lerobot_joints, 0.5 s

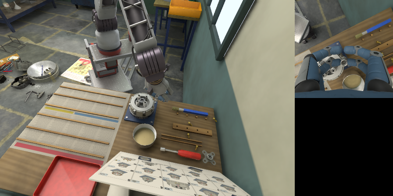R joints 0 39 88 22 66 -40, 869 84 135, -17 34 -92, 88 48 1, 3, tips 18 -11 128, 18 8 127, -18 15 130, -18 -14 130. Torso joints 391. Camera 1223 -175 626, -56 31 -77, 43 90 5
{"j1.pos": 0.2, "j2.pos": 38.6, "j3.pos": 87.6, "j4.pos": 21.8, "j5.pos": 66.0, "j6.pos": -40.2, "grip.pos": 3, "thumb_x.pos": 18.4, "thumb_y.pos": -11.3, "thumb_z.pos": 127.6, "index_x.pos": 18.4, "index_y.pos": 8.0, "index_z.pos": 126.9, "middle_x.pos": -18.4, "middle_y.pos": 14.7, "middle_z.pos": 129.9, "ring_x.pos": -18.4, "ring_y.pos": -14.5, "ring_z.pos": 129.8, "t1.pos": 391.2}

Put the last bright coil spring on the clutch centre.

{"j1.pos": 4.6, "j2.pos": 32.3, "j3.pos": 99.2, "j4.pos": 27.3, "j5.pos": 59.6, "j6.pos": -34.9, "grip.pos": 2, "thumb_x.pos": 18.3, "thumb_y.pos": -10.8, "thumb_z.pos": 127.8, "index_x.pos": 18.4, "index_y.pos": 7.7, "index_z.pos": 126.7, "middle_x.pos": -18.4, "middle_y.pos": 6.6, "middle_z.pos": 126.7, "ring_x.pos": -18.4, "ring_y.pos": -6.5, "ring_z.pos": 126.7, "t1.pos": 391.2}
